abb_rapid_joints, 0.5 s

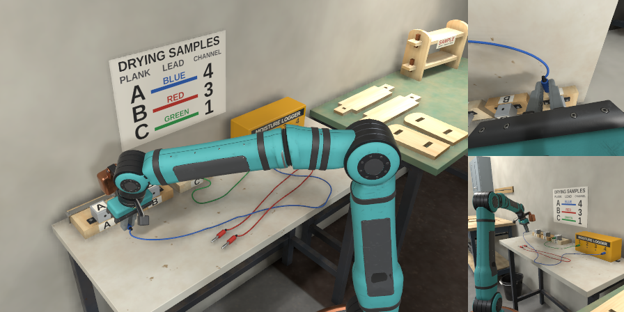R joints -58 6 98 -14 63 46, 474 575 77, 31 9 -95, -29 96 0, 12. Camera -491 761 919, 74 -39 -55, -47 -88 1
MoveAbsJ [-58.2,6.0,97.7,-14.1,62.7,46.4], vmax, fine, tool0;
g_MoveTo 12.5;

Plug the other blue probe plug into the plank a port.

MoveAbsJ [-57.2,10.5,93.9,-14.8,62.5,49.6], vmax, fine, tool0;
g_MoveTo 0.0;
